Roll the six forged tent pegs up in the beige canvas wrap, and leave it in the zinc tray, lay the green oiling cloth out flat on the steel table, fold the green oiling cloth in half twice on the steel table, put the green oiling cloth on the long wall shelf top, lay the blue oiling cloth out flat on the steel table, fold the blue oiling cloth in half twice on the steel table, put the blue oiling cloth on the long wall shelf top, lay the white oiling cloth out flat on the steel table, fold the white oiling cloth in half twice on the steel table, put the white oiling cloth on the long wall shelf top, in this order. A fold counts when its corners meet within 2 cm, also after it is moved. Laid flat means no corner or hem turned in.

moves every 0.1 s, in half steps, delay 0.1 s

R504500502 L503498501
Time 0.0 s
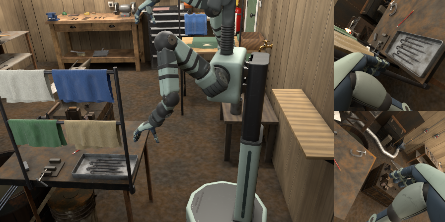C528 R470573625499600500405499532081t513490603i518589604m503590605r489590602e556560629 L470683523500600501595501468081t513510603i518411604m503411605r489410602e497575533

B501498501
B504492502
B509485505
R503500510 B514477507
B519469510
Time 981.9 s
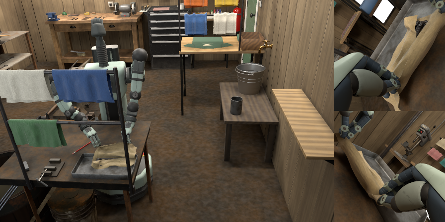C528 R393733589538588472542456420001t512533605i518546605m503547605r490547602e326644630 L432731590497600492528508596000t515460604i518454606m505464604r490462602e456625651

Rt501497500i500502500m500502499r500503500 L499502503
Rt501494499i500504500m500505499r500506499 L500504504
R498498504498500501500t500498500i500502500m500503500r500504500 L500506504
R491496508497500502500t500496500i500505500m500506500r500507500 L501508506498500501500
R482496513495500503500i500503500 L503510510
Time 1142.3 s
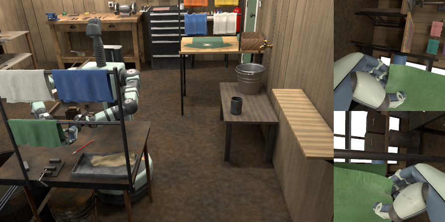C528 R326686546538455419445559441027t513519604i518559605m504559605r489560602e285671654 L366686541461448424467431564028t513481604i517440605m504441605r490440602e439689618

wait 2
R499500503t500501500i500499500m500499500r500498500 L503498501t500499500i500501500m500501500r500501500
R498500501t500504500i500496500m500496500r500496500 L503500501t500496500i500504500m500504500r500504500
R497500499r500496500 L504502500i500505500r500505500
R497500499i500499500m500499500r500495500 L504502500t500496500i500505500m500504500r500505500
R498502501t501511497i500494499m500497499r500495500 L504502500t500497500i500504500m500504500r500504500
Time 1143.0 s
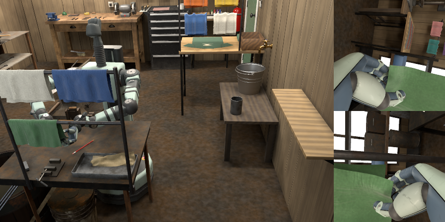C528 R325687545538455419445559441021t513523604i518556605m504556605r489555602e285671654 L367686541461448424467431564020t513477604i517445605m504445605r490445602e439689618

R498502501t500501500i500498500m500497500r500498500 L503502501t500497500i500504500m500504500r500504500
Rt500502500i500496500m500496500r500497500 L503502501t500497500i500504500m500504500r500503500
R500500500t499499502i500497501m500496501r500496500 L504502500t500497500i500504500m500504500r500504500
R500502500t500501501i500496500m500496500 L504502500t500497500i501504500m500504500r500504500
R497502499t500503500i500495500m500495500r500496500 L504502500t500496500i501504500m500504500r500504500
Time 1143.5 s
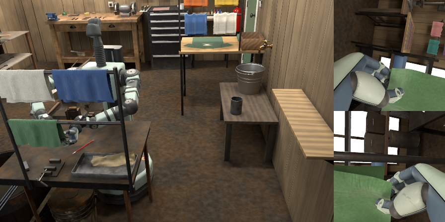C528 R325687545538455419445559441012t513527604i518551606m504551605r489550602e285672654 L367687540462448424467431564011t513473604i517450605m504450605r490450602e440690618

Rt500505500i500495500m500495500r500495500 L503502501i500506500m500505500r500505500
R498500501t500505500i500495500m500495500r500494500 L503502501t500496500i500506500m500505500r500505500
Rt500504500i500494500m500495500r500494500 Lt500496500i500506499m500505500r500505500
Rt500505500i500494500m500495500r500494500 Lt500496500i500506498m500505500r500505500
R501498502t500505500i500494499m500495500r500495500 Lt500496500i500505498m500505500r500505500
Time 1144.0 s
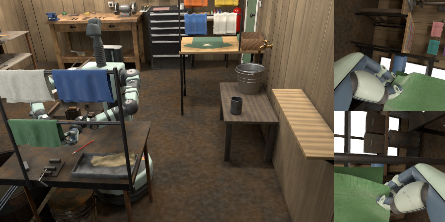C528 R324688545538455419445559441000t513532605i518545606m504544606r489542603e286672654 L368688540461448424467431564000t513469604i518457606m504457605r489457602e440690618

Rt500507499i500494498m500494499 Lt500495500m500504500r500504500
Rt500509497i499494498m500496498 Lt500493500
Rt501521492i498488495m500493496 Lt501494499i499501500m500502499
Rt503531486i498483492m501490495 Lt502483494i498508497m500506497
Rt504533484i499481491m501490494 Lt504473487i497515493m501509495
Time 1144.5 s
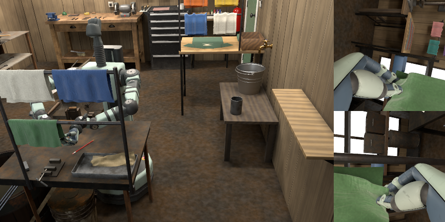C528 R324688545538455419445559441000t512533605i516542605m502541606r489538603e286672654 L368688540461448424467431564000t512467606i518458606m503460606r489462602e440690618

Lt505469484i498518491m502510494
hold
Rt504528485
Li498518491
hold
Le500494500
Le502472496
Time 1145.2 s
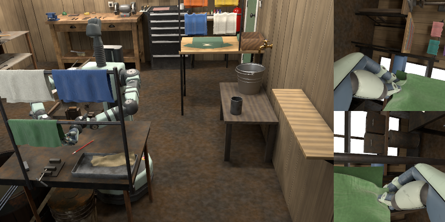C528 R324688545538455419445559441000t513536605i517542606m507543607r489538603e286672654 L368688540461448424467431564000t512465605i518458605m502462605r489462602e440689618

Le501458493
Le499454494
Le495454496
Le493460495
Le490460499
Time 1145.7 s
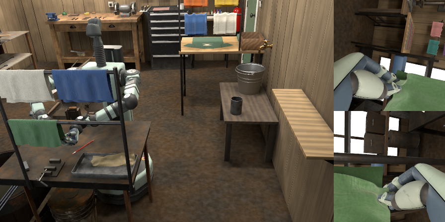C528 R324688545538455419445559441000t513536605i517542606m507543607r489538603e286672654 L368688540461448424467431564000t512465605i518458605m502462605r489462602e440677617

Le487460501
L503496501e485460502
Le489478501
hold
hold
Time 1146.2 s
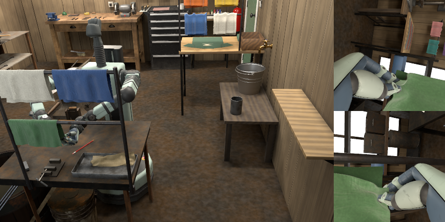C528 R324688545538455419445559441000t513536605i517542606m507543607r489538603e286672654 L368688540461448424467431565000t512465605i518458605m502462605r489462602e438669617

hold
hold
R502496508502500499500 L502494508502502499500
R503492514503498498500 L506492515503506498500
R502484524505496497500 L509484525506512499500
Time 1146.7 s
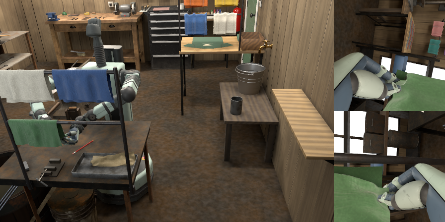C528 R324688545538456419445560442000t513536605i517542606m507543607r489538603e285672654 L368688540460449424467431564000t512465605i518458605m502462605r489462602e438669617

R503478533508496498500 L512478533508516498500
R505472541511494496500 L513474539509522495500
R505468545513494495500 L516470544510524494500
R506466547511496496500 L517466543510520494500e557480516
R509466545510498497500 L520464539509514495500
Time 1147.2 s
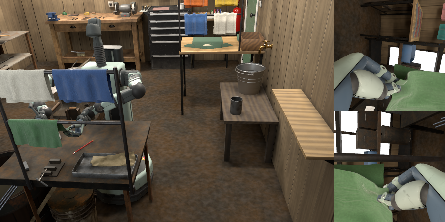C528 R325681556540463417450568446000t513536605i517542606m507543607r489538603e277665663 L371681551444458429476426563000t512465605i518458606m502462605r489462602e455663620

R512466541510500497500 L521464537509510495500
R518464540510502497500 L522464536507508496500
R523462540507502496500 L526462534507506496500
R524462539507502496500 L528460533507506496500
R525460536510502497500 L529458532506506494500
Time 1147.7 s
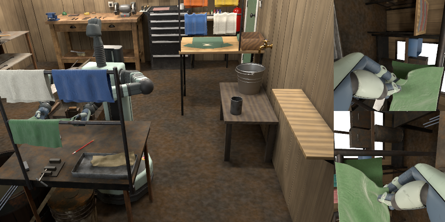C528 R330672566538467414452573451000t513536605i517542606m507543607r489538603e275659667 L377672560437465431477423559000t512465605i518458606m502462605r489462602e466659624

R530460533510500497500e514474492 L532460528506506494500
R528464530507500496500 L532464523505506497500
R525470525505502497500 L526470517505506497500
R517478518504502500500 L517476513
R510486510 L511484507502502499500
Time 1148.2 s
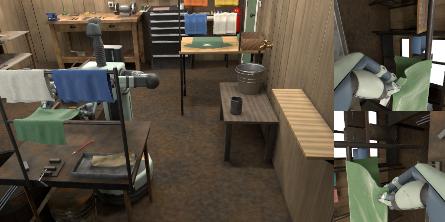C528 R336663573537472412454577456000t513536605i517542606m507543607r489538603e279651665 L384663565432470433478421557000t512465605i518458606m502462605r489462602e473654629

R503494505502500499500
hold
R499498503 L499498503
hold
hold
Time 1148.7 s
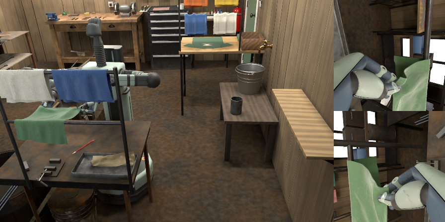C528 R337663574537472411454577457000t513536605i517542606m507543607r489538603e279651665 L385663565432471433478421557000t512465605i518458606m502462605r489462602e473654630

hold
hold
L498498501
hold
hold
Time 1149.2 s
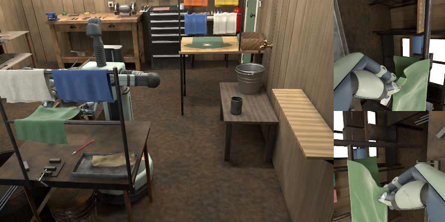C528 R337663574537472411454577457000t513536605i517542606m507543607r489538603e279651665 L384663565432471433478421557000t512465605i518458606m502462605r489462602e473654630

hold
hold
R501492502 L500492504
R501478502e501484497 L500478504e499484498
R500462504e501466497 L499462503e499466498
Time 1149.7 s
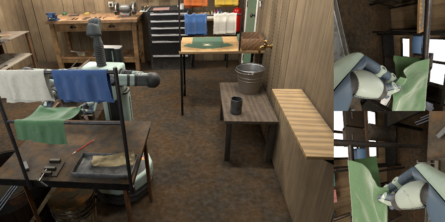C528 R337661573537472411454577457000t513536605i517542606m507543607r489538603e280649665 L384661565432471433478421557000t512465605i518458606m502462605r489462602e473652630

R500450504e502454499 L501450502e497456499
R500448504e503456498 L502448503e497456499
R501452502e503458498 L499450503e497458499
R501458502e501460497 L499458503e496460498
R499460503e501460497 L501460502e499460498
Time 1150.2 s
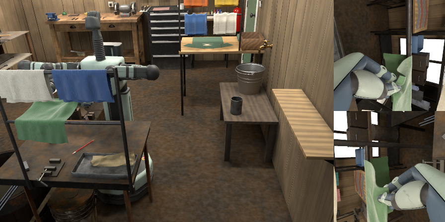C528 R337649574537472411454577457000t513536605i517542606m507543607r489538603e280639665 L384649565432471433478421557000t512465605i518458606m502462605r489462602e473643630

R499456503e501460497 L501456502e499458498
R499456503e501460497 L500456504e499458498
R501460502e501460497 L500460504e499460498
R501472502e501468497 L499472503e501470497
R502486503 L501486502
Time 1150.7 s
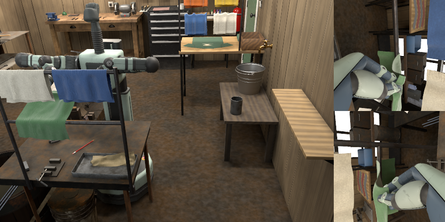C528 R337638574537472411454577457000t513536605i517542606m507543607r489538603e280626665 L384638565432471433478421557000t512465605i518458606m502462605r489462602e473630630

hold
R499498503
L499496503500500500500
hold
hold
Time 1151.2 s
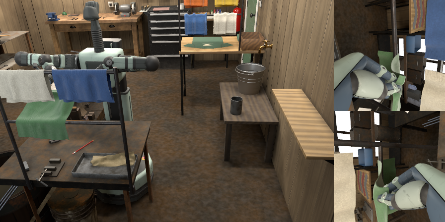C528 R337638574537472411454577457000t513536605i517542606m507543607r489538603e280626665 L385638565432471433478421557000t512465605i518458606m502462605r489462602e473629630

hold
hold
hold
hold
hold
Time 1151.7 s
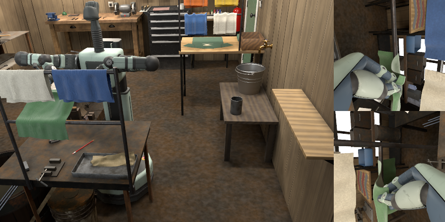C528 R337638574537472411454577457000t513536605i517542606m507543607r489538603e280626665 L385638565432471433478421557000t512465605i518458606m502462605r489462602e473629630

hold
hold
hold
hold
hold
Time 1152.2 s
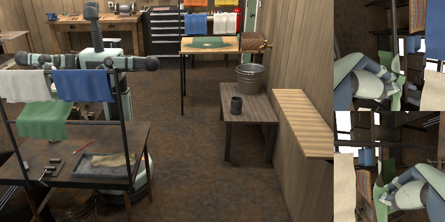C528 R337638574537472411454577457000t513536605i517542606m507543607r489538603e280626665 L385638565432471433478421557000t512465605i518458606m502462605r489462602e473629630

hold
hold
hold
hold
B497503501
B489509503
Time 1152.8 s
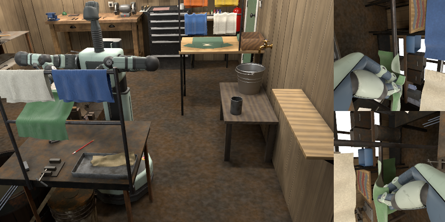C528 R337638574537472411454578457000t513536605i517542606m507543607r489538603e280626665 L385638565432471433477421557000t512465605i518458606m502462605r489462602e474629630

B479517505
B469524506
B460531508
B454536510
B451538511
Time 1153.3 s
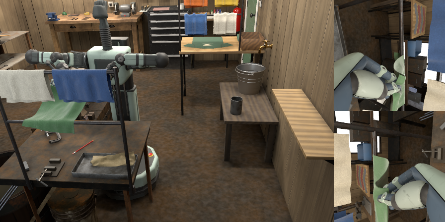C528 R355637585539472412455577455000t513536605i517542606m507543607r489538603e293625673 L402638578434471431476421556000t512465605i518458606m502462605r489462602e487629642

B450539511
B450539511
B453537511
B458533510
B465527508
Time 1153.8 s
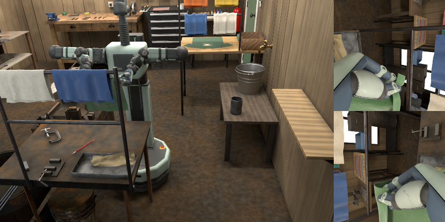C528 R386637606543472414457577454000t513536605i517542606m507543607r489538603e320626691 L434637601436471428474421555000t512465605i518458606m502462605r489462602e515629668

B473521506
B483513504
B493505502
hold
hold
